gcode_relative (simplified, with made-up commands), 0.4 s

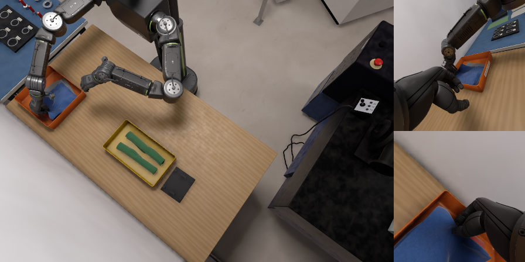R 735 -120 875, -5 0 -100, 100 0 -5, 1, tips 10 29 106, 18 42 105, 3 42 106, -11 40 103, -23 40 92. L 487 44 1001, 2 -24 -97, -74 65 -18, 25, tips 13 -21 104, 17 -58 105, 3 -58 105, -10 -58 102, -23 -60 91. Base. Camera 623 803 2095, -22 -17 -96, -60 80 0

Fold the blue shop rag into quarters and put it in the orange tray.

T1 G91 G1 X5.6 Y0.1 Z0.3 A-0.1 B-1.6 C0.1 S0.0
T2 G91 G1 X0.0 Y0.0 Z0.0 A0.0 B0.0 C0.0 S24.7
